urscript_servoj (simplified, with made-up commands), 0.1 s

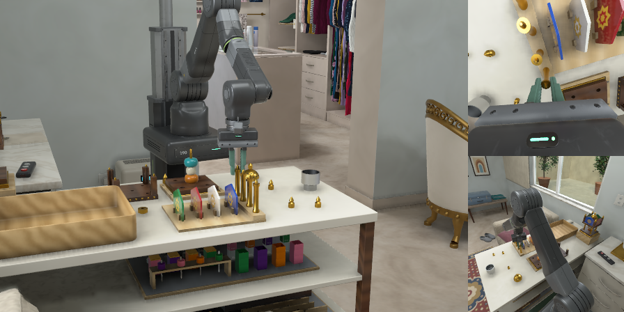R joints 2 52 73 0 55 18, 634 -84 98, 0 0 -100, -35 -94 0, 18. Torso joints 489. Base. Camera 2105 -822 564, -87 43 -25, 44 90 0
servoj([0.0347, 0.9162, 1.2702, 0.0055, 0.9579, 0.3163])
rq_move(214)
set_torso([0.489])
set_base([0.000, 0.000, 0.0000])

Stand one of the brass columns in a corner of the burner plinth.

servoj([0.0367, 0.8781, 1.2651, 0.0046, 1.0010, 0.3149])
rq_move(255)
set_base([0.000, 0.000, 0.0001])
